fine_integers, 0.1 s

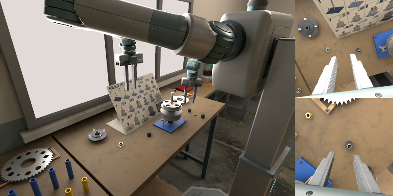R 411 -154 94, 0 1 -100, -71 -70 -1, 45. L 438 319 298, 0 0 -100, -1 -100 0, 32. Base. Camera -228 752 579, 71 -58 -40, -63 -78 1
41122,-15413,9435,-28922,12063,45,4545,43815,31879,29811,31390,-130,27,3151,0,0,0

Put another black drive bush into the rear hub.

41282,-17371,6465,-28965,12075,14,4545,43842,31872,29797,31401,-133,21,3151,-3,6,1
